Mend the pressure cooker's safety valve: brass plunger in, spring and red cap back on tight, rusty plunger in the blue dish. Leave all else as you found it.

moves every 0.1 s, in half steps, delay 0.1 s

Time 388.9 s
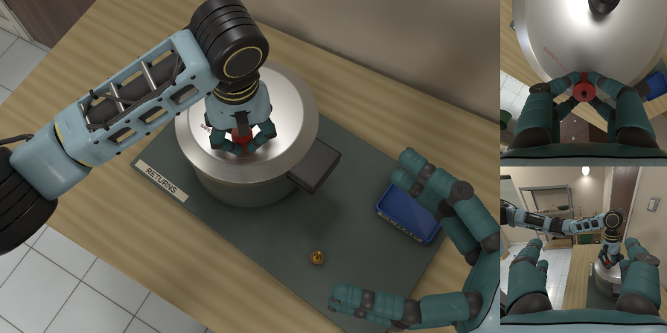C566 R522593277414507551551504586112t519434631i519566631m481566631r481434631e542637196 L489650330500600500598500519012t519515630i519486630m481488630r481513630e425612291

Lt500503501m500495501r500505501
Lt500501500i500499500m500499500r500501500
hold
Lt500499500i500501500
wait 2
Lt500494500i500505500m500505500r500495500
hold
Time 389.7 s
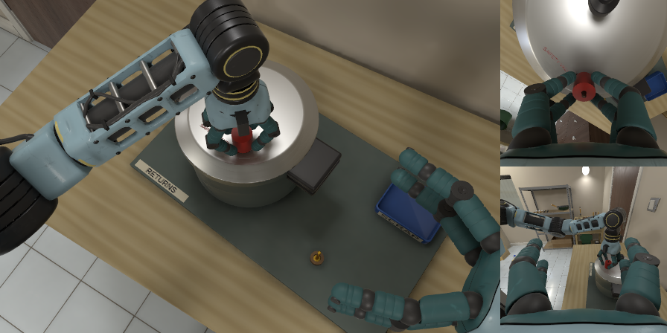C566 R522593277414507551551504586112t519434631i519566631m481566631r481434631e542637196 L489650329500600500598500519019t519518631i519482631m481482631r481518631e425612291

Lt500494500i500505500
Lt500500499i500505500m500505500r500495500
Li500502500r500495500
Li500499500m500505500r500495500
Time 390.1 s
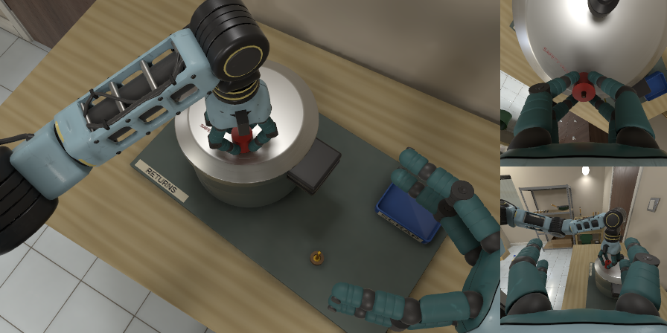C566 R522593277414507551551504586112t519434631i519566631m481566631r481434631e542637196 L489650330500600500598500519011t519514631i519487631m481488631r481512631e425612291

Li500499500m500505500r500501500
Lm500505500
Lm500506499
Lt500498499i500505498m500505498r500494498
Lt500494498i500511496m500511495r500487496
Lt500489496i500517492m500517491r500481492
Li500517492m500518490r500482491
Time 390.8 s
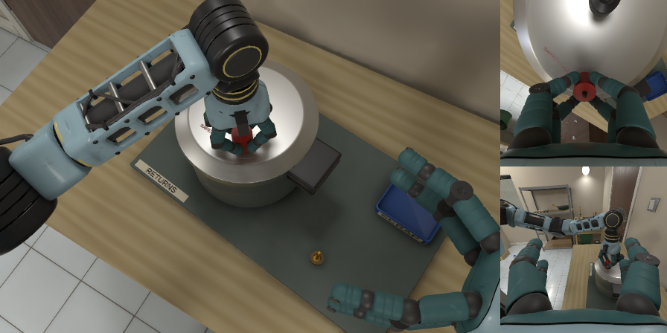C566 R522593277414507551551504586112t519434631i519566631m481566631r481434631e542637196 L489650329500600500598500519007t519513630i519489630m481493631r481510631e425612291

hold
Lm500516491r500484492
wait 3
Lm500515492
Lt499495498i500510495m500509495r500490495
Lt499501500i500500499m500498499r500501499
Lt499506501i500493501m500490501r500508501
Lt500506501i500493501m500489501r500509501
Lt500506501i500493501m500490501r500509501
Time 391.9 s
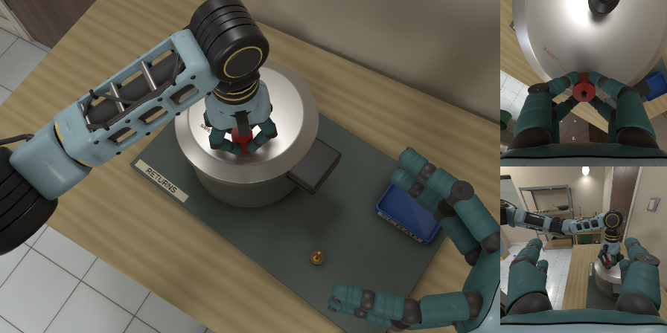C566 R522593277414507551551504586112t519434631i519566631m481566631r481434631e542637196 L489650330500600500598500519015t519516631i519485631m481486631r481515631e425612291

Lt500503500i500496500m500495500r500505500
Lt500501500i500499500m500499500r500501500
Lt500499500
Lm500501500r500499500
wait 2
Lt500495500i500505500m500505500r500495500
hold
Lt500495500i500505500m500505500r500495500
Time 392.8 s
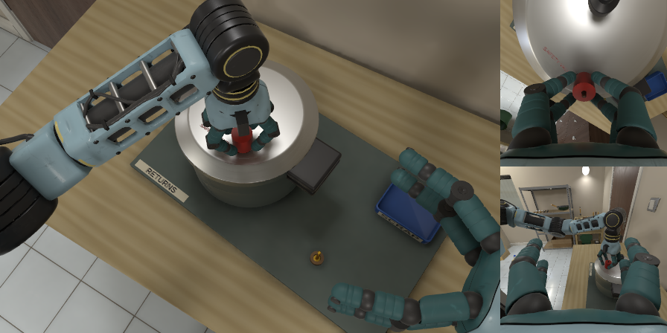C566 R522593277414507551551504586112t519434631i519566631m481566631r481434631e542637196 L489650329500600500598500519016t519516631i519484631m481484631r481516631e425612291

Lt500501500i500505500m500505500r500495500
Lt500501500i500505500m500505500r500495500
Li500499500m500506500r500497500
Li500499500m500506500r500500499
Lm500506499r500500499
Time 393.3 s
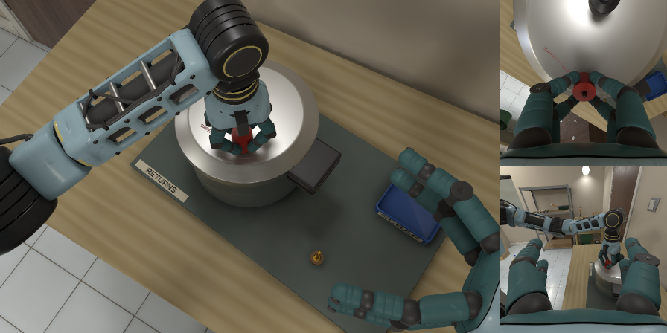C566 R522593277414507551551504586112t519434631i519566631m481566631r481434631e542637196 L489650329500600500598500519013t519515631i519486631m481491632r481513631e425612291

Lt500495498i500508497m500507496r500492497
Lt500491496i500515494m500513493r500485494
Lt500489496i500517493m500515492r500482493
Lr500484493
Li500515493m500514493
hold
Lt499495498i500512495m500512495r500488495
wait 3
Lm500511494
Lt500497499i500507497m500506496r500493497
Lt500502500i500499499m500497499r500502499
Lt499506501i500493500m500491500r500508500
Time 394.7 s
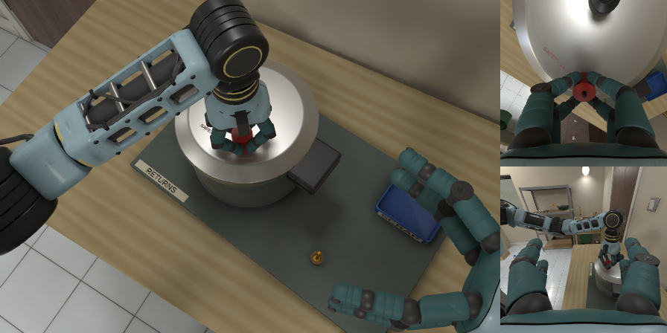C566 R522593277414507551551504586112t519434631i519566631m481566631r481434631e542637196 L489650329500600500598500519008t519512630i519489631m481491631r481510631e425612291

Lt499506501i500493500m500490500r500508500
Lt499505501i500493501m500491501r500508501
Li500497500m500496500r500504500
Lt500501500i500499500m500499500r500501500
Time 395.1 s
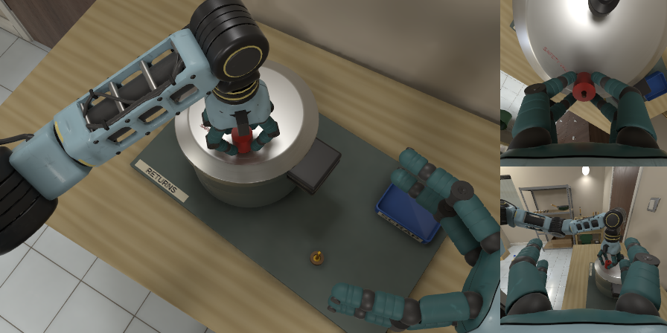C566 R522593277414507551551504586112t519434631i519566631m481566631r481434631e542637196 L489650329500600500598500519020t518518631i519482631m481482631r481518631e425612291

Lt500499500
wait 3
Lt500495500i500505500m500505500r500495500
hold
Lt500495500
Lt500501500i500505500m500505500r500495500
Li500505500r500495500
Li500499500m500505500r500495500
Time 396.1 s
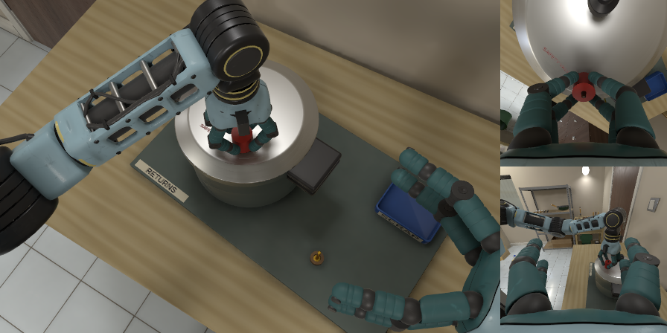C566 R522593277414507551551504586112t519434631i519566631m481566631r481434631e542637196 L489650330500600500598500519012t518515632i519487631m481487631r481513631e425612291

Li500499500m500505500r500501500
Lm500505500
Lm500506500
Lt500497499i500504499m500504498r500495498
Lt500492497i500511496m500510495r500488495
Lt500488495i500517492m500516491r500482492
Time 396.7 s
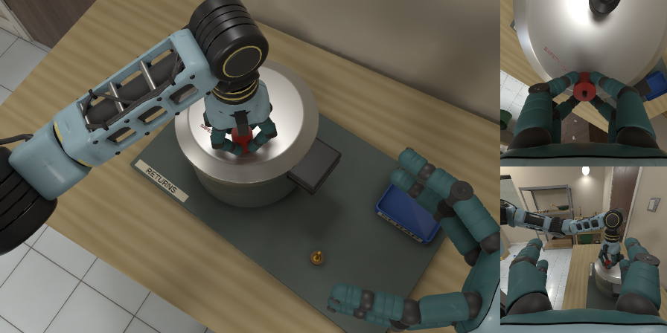C566 R522593277414507551551504586112t519434631i519566631m481566631r481434631e542637196 L489650329500600500598500519012t518515631i519487631m481491632r481512631e425612291

Lt500488495i500517492m500518491r500482492
Lm500517491
Lt500493497i500513494m500514493r500487494
Lt500495498i500510496m500511495r500489496
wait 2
Lr500489495
hold
Lt499497499i500506497m500506496r500494497
Lt499502500i500499499m500497499r500502499
Lt499506501i500494500m500491500r500508500
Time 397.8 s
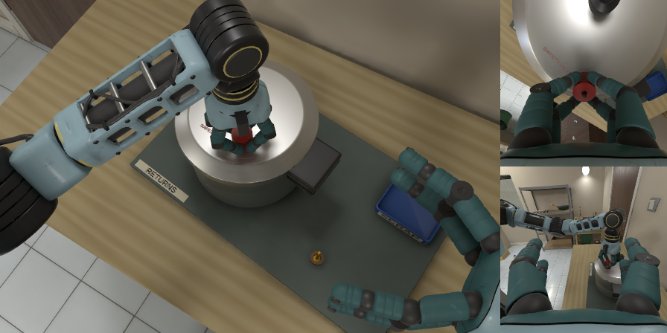C566 R522593277414507551551504586112t519434631i519566631m481566631r481434631e542637196 L489650329500600500598500519008t519513630i519488630m481491631r481510630e425612291

Li500493501m500490501r500508501
Lt500505501i500493501m500491501r500508501
Lt500502501i500496501m500495501r500504501
Li500499500m500499500r500501500
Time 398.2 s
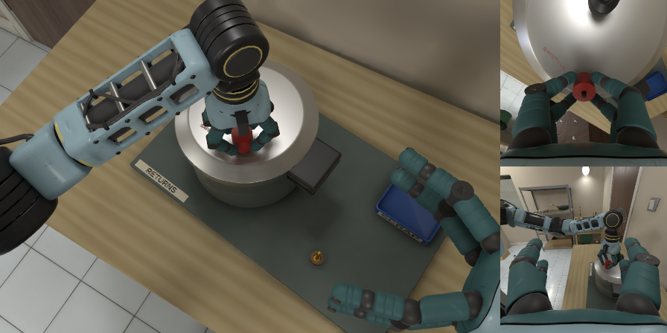C566 R522593277414507551551504586112t519434631i519566631m481566631r481434631e542637196 L489650329500600500598500519021t518519632i519481631m481481631r481519631e425612291

hold
Lt500499500
Lt500494500i500505500m500506500r500495500
hold
Lt500494500i500505500m500505500r500495500
Lt500499499i500505500m500506500r500495500
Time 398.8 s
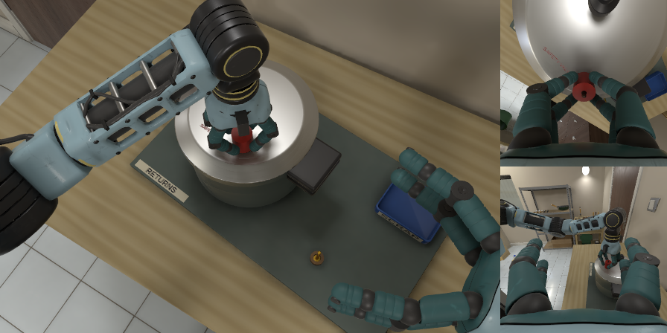C566 R522593277414507551551504586112t519434631i519566631m481566631r481434631e542637196 L489650330500600500598500519012t519514632i519486631m481487631r481514631e425612291

Li500505500m500506500r500495500
Li500500499m500506500r500495500
Li500499500m500507500r500500499
Lt500497499i500505498m500505498r500495498
Lt500493497i500512496m500511494r500489495
Lt500491496i500515494m500513492r500486494
Lt500492497m500513493
hold
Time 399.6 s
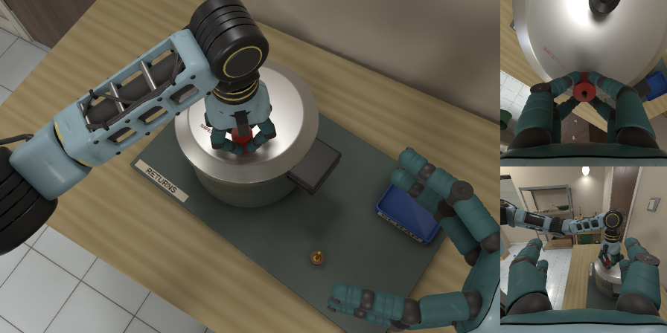C566 R522593277414507551551504586112t519434631i519566631m481566631r481434631e542637196 L489650329500600500598500519006t519512630i519490630m481492631r481509631e425612291

Lr500487495
Lr500487494
Lt499493497i500513494m500513494
Lr500487494
Li500514494r500486494
Lt500492497m500514493
Li500515493r500486493
Lt500493497i500513494m500512493r500488494
Lt499499499i500505497m500503497r500496497
Lt499505501i500496500m500493500r500505500
Lt499506502i500493501m500490501r500508501
Lt499506502i500492501m500490501r500508501
Lt500505501i500493501r500507501
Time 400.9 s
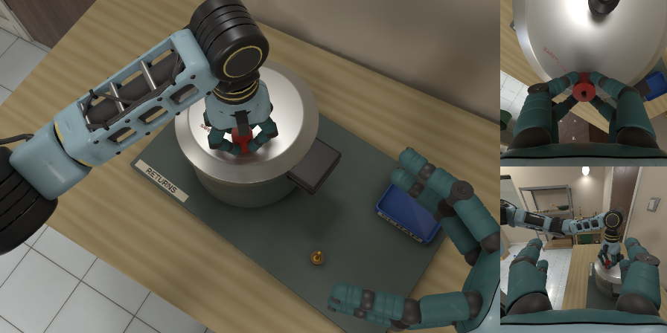C566 R522593277414507551551504586112t519434631i519566631m481566631r481434631e542637196 L489650329500600500598500519017t518517631i519484631m481484631r481516631e425612291

Lt500502500i500497500m500497500r500503500
Lt500500499i500500499m500500499r500501500
Li500501500m500501500r500499500
Lt500499500i500501500
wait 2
Lt500495500i500505500m500505500r500495500
hold
Lt500495500i500505500m500505500r500495500
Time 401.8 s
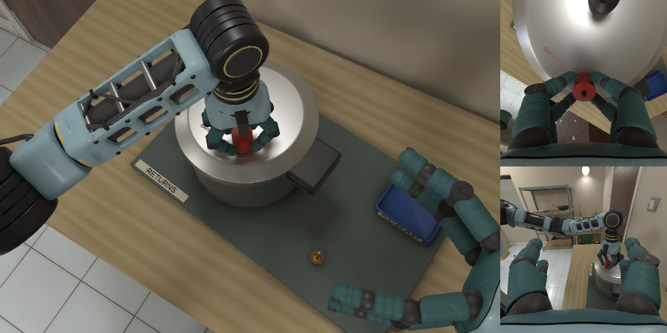C566 R522593277414507551551504586112t519434631i519566631m481566631r481434631e542637196 L489650329500600500598500519016t518516631i519484631m481484631r481516631e425612291

Lt500501500i500505500m500505500r500495500
Lt500501500i500505500m500505500r500495500
Li500500499m500506500r500499500
Lm500506500
Li500499499m500506499
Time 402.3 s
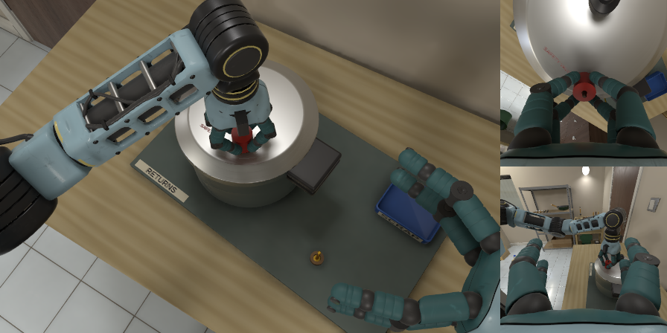C566 R522593277414507551551504586112t519434631i519566631m481566631r481434631e542637196 L489650329500600500598500519013t518515632i519487631m481491632r481513632e425612291

Lt500495498i500508498m500507497r500491497
Lt500491496i500514495m500513493r500485494
Lt500491497i500514495r500485494
Lt500492497i500513495
Lm500512494r500487494
hold
Li500513494
Lt500493497m500513493r500486493
Li500514494
Lt499492497m500514493
Li500515493r500485493
Lm500514493
hold
Lt500496498i500510495m500508495r500490495
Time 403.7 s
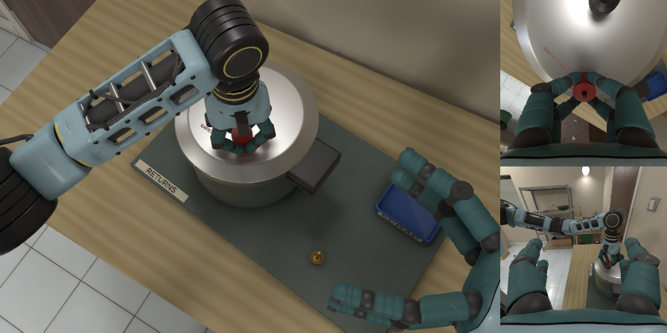C566 R522593277414507551551504586112t519434631i519566631m481566631r481434631e542637196 L489650329500600500598500519005t519511630i519490630m481493631r481509631e425612291

Lt500502500i500500499m500498499r500501499
Lt499506501i500493500m500490500r500508500
Lt499506502i500492501m500490501r500508501
Lt499505501i500493501m500490501r500508501
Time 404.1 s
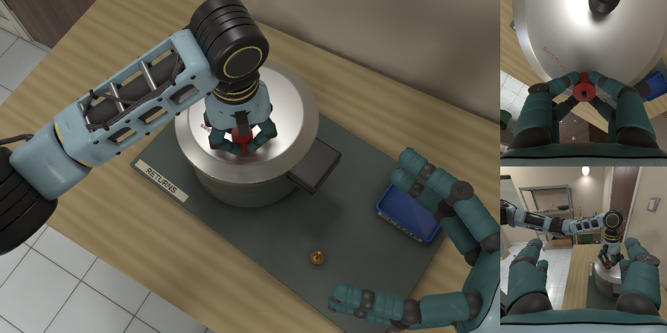C566 R522593277414507551551504586112t519434631i519566631m481566631r481434631e542637196 L489650330500600500598500519015t519516631i519485631m481486631r481515631e425612291

Lm500495500
Li500499500m500499500r500501500
Lt500499500
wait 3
Lt500495500i500505500m500505500r500494500
hold
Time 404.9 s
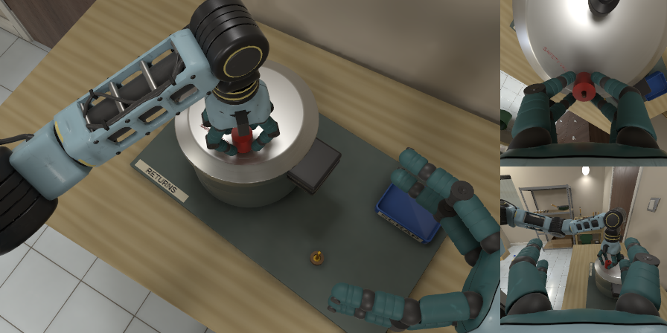C566 R522593277414507551551504586112t519434631i519566631m481566631r481434631e542637196 L489650329500600500598500519020t518517631i519482631m481482631r481518631e425612291

Lt500495500i500505500m500505500r500494500
Lt500501500i500505500m500505500r500494500
Li500505500m500505500r500494500
Li500506500m500505500r500494500
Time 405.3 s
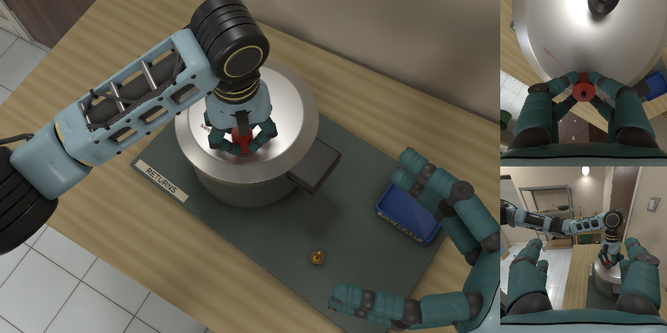C566 R522593277414507551551504586112t519434631i519566631m481566631r481434631e542637196 L489650330500600500598500519012t518515632i519487631m481488631r481512632e425612291

Li500506500m500500499r500493499
Li500507499
Lt500498499i500504498m500502499r500495498
Lt500494498i500510495m500510497r500489495
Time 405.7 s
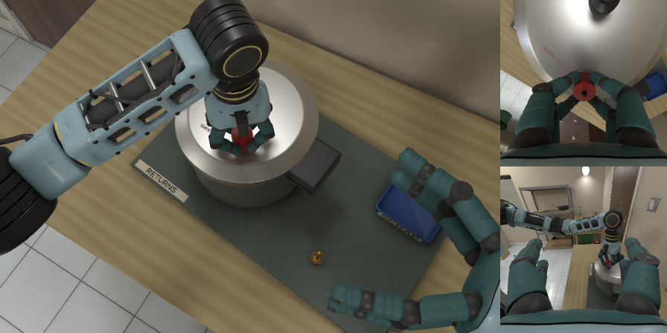C566 R522593277414507551551504586112t519434631i519566631m481566631r481434631e542637196 L489650329500600500598500519011t518516632i519489633m481488631r481510633e425612291

Lt500489496i500517492m500516494r500482491
Lt500488495i500521490m500518492r500478489
Lr500479489
hold
Li500519491r500480490
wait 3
Lt500494498i500514494m500512495r500485493
Lt500498499i500505498m500504498r500495498
Lt500501500i500499500m500499500r500501500
Lt500503500i500497500m500497500r500503500
Lt500505500i500496500m500495500r500504500
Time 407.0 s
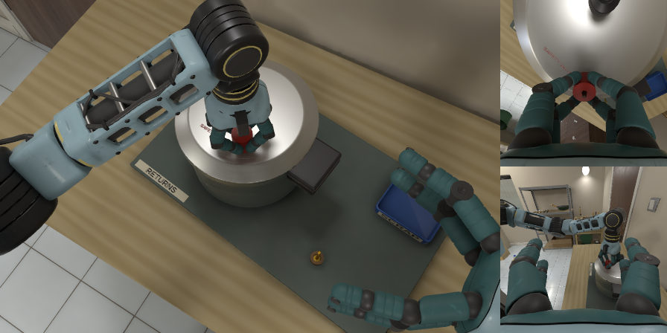C566 R522593277414507551551504586112t519434631i519566631m481566631r481434631e542637196 L489650329500600500598500519009t519513630i519489632m481491631r481510632e425612291

Lt500507500i500492499m500492500r500510499
Lt499507501i500492499m500491500
Lt499501501m500494500r500506499
Lt500498501i500499500m500498501r500501500
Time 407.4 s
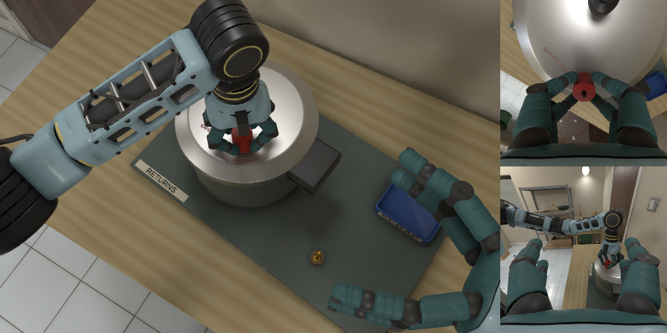C566 R522593277414507551551504586112t519434631i519566631m481566631r481434631e542637196 L489650329500600500598500519023t519521631i519481631m481483631r481519632e425612291

Lt500497500i500501500
Li500502500m500501500r500498500
hold
Lt500495500i500505500m500506500r500494500
Lm500505500
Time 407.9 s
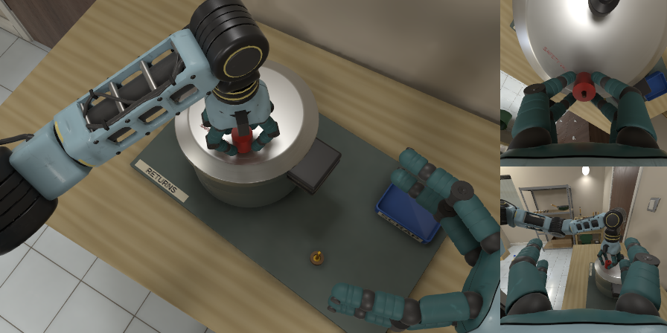C566 R522593277414507551551504586112t519434631i519566631m481566631r481434631e542637196 L489650329500600500598500519018t518517631i519483631m481483631r481517631e425612291

Lt500495500i500505500m500505500r500494500
Lt500501500i500505500m500505500r500494500
Lt500501500i500505500m500505500r500494500
Li500505500m500505500r500493500
Li500506500m500500499r500492499
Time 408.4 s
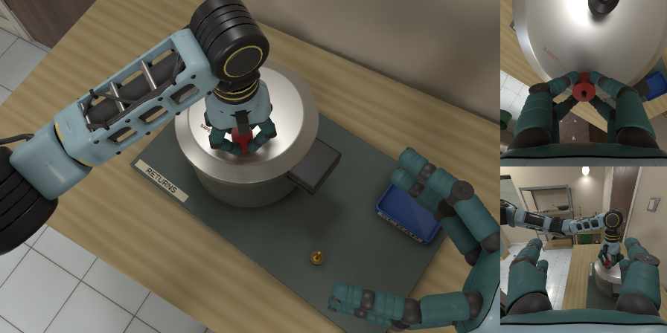C566 R522593277414507551551504586112t519434631i519566631m481566631r481434631e542637196 L489650329500600500598500519012t519515631i519487632m481489632r481511632e425612291

Li500507499
Li500508499
Lt500496499i500507497m500507498r500491496
Lt500492497i500514493m500514495r500484492
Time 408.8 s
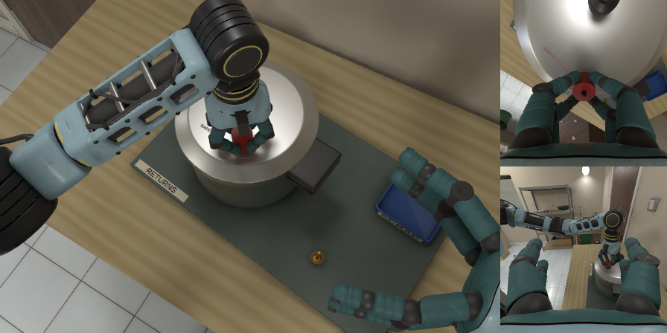C566 R522593277414507551551504586112t519434631i519566631m481566631r481434631e542637196 L489649329500600500598500519010t519515631i519489633m481488631r481510633e425612291

Lt500488495i500520489m500519492r500478488
Li500521489r500478488
Li500519490r500479489
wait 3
Lt500493498i500514494m500512495r500484493
Lt500498499i500505498m500504498r500494498
Lt500501500i500499500m500499500r500501500
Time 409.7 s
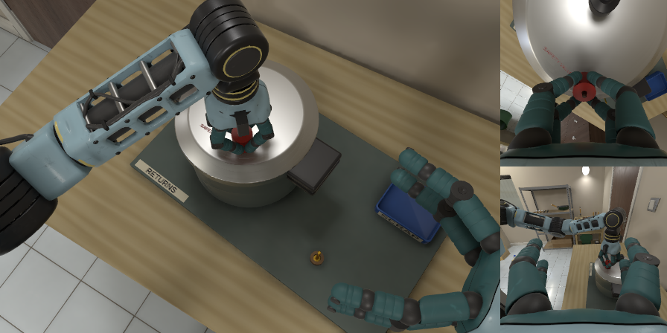C566 R522593277414507551551504586112t519434631i519566631m481566631r481434631e542637196 L489650329500600500598500519006t519512630i519490632m481492630r481509632e425612291

Lt500503500i500497500m500497500r500503500
Lt500505500i500496500m500496500r500505500
Lt499507500i500493499m500491500r500510498
Lt499507501i500493499m500490500r500510498
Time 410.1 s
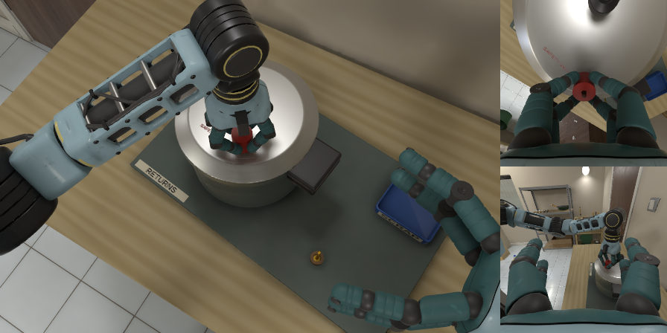C566 R522593277414507551551504586112t519434631i519566631m481566631r481434631e542637196 L489650329500600500598500519016t519517630i519485632m481487631r481514632e425612291

Lt499501501i500494499m500493500r500507498
Li500499500m500498501r500501500
Lm500501500
Lm500501500r500498500
Li500501500
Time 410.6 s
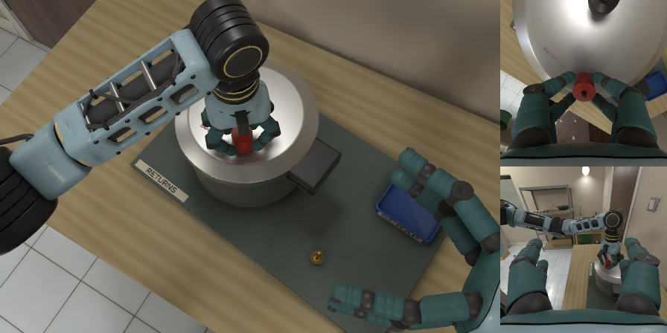C566 R522593277414507551551504586112t519434631i519566631m481566631r481434631e542637196 L489650329500600500598500519021t518518631i519481631m481482631r481519631e425612291

Lt500495500i500505500m500505500r500495500
Li500505500
Lt500495500i500505500r500495500
Lt501500500i500505500m500505500r500495500
Lt500501500i500505500m500505500r500495500
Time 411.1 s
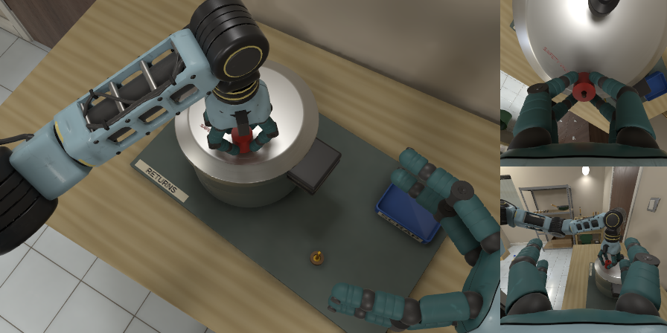C566 R522593277414507551551504586112t519434631i519566631m481566631r481434631e542637196 L489650330500600500598500519012t518514632i519486631m481487631r481513631e425612291

Li500506500m500505500r500495500
Li500507500m500501500r500494500
Li500507499m500499500r500494500
Li500507499r500493499
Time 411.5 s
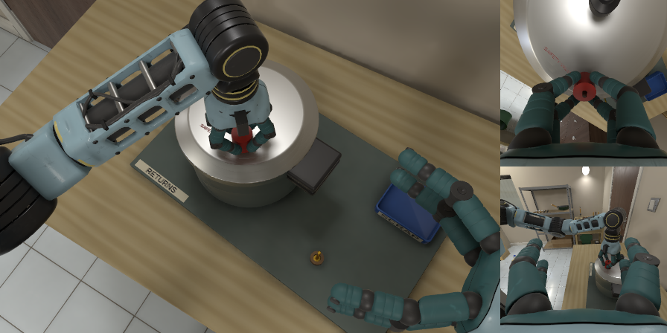C566 R522593277414507551551504586112t519434631i519566631m481566631r481434631e542637196 L489649329500600500598500519011t518516632i519489633m481489631r481511633e425612291

Lt500495499i500508497m500506498r500493497
Lt500491497i500515493m500513495r500487493
Lt500487494i500521488m500519491r500481489
Lt500489495i500522489r500480490
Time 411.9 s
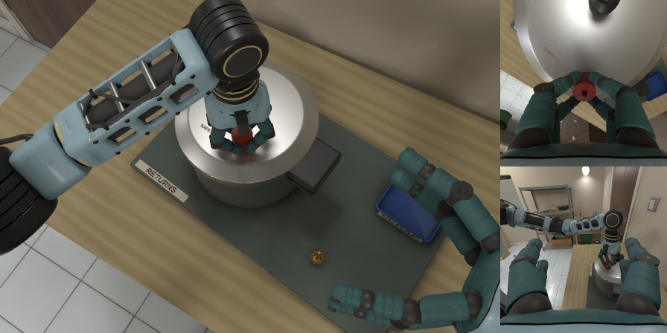C566 R522593277414507551551504586112t519434631i519566631m481566631r481434631e542637196 L489650329500600500598500519005t519512630i519491632m481492630r481509631e425612291

Lr500480490
Li500520490m500516492r500481491
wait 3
L498498498t500493498i500515493m500512495r500486494
Lt500498499i500505498m500504498r500495498
Lt500501500i500499500m500499500r500501500
Lt500503500i500497500m500497500r500503500
Lt500505500i500496500m500495500r500504500
Lt499507500i500491499m500492500r500508499
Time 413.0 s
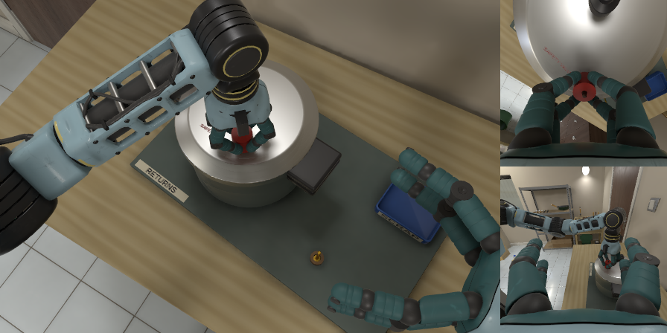C566 R522593277414507551551504586112t519434631i519566631m481566631r481434631e542637196 L489650329500600500598500519010t519514630i519488632m481490631r481512632e425612291

Lt499507500i500491498m500491500r500509499
Lt500501500m500494500r500506499
Lt500498501i500499500m500498501r500501500
Li500502500
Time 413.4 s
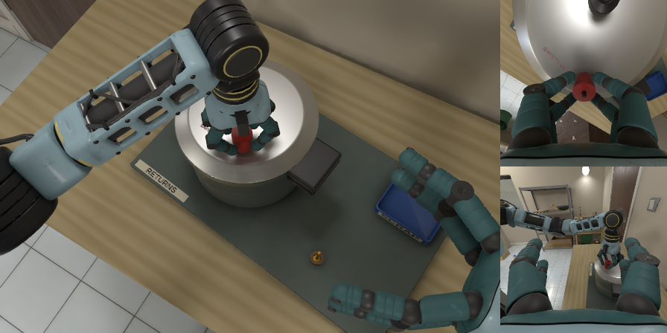C566 R522593277414507551551504586112t519434631i519566631m481566631r481434631e542637196 L489650329500600500598500519024t519520630i519480631m481481631r481520631e425612291

Lm500501500
hold
Lt500494500i500504500m500506500r500495500
Li500504500m500505500
Lt500494500i500504500m500505500r500495500
